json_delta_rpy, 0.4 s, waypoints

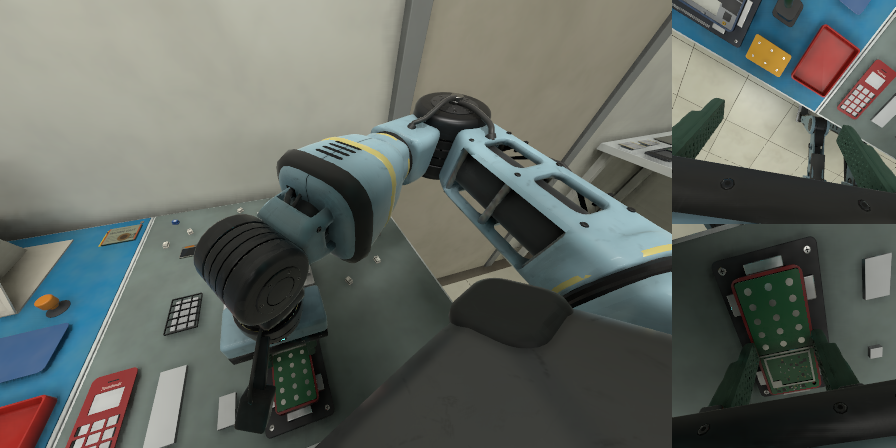R 348 -56 37, 0 0 -100, 31 95 0, 52. L 417 364 213, 0 0 -100, 0 -100 0, 110. Base. Head -35 43. Camera 215 -47 401, 60 -42 -68, -57 -82 0

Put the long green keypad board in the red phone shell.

{"right": {"position": {"x": 0.0, "y": 0.0, "z": -0.9}, "grip": 0.61}, "left": {"position": {"x": 0.1, "y": 0.0, "z": -0.1}}, "base": {"forward": -0.1, "left": 0.2, "turn_left": 0.0}}
